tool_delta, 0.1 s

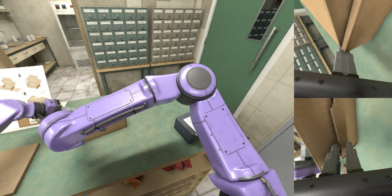R -281 383 269, -40 78 49, 35 62 -70, 17. L -383 400 423, 49 61 63, -58 76 -29, 0. Base. Head -25 37. Camera 467, 0 60 80, 100 0 0

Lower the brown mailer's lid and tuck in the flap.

R500500501500500500501 L500500500 B500500500 E500500
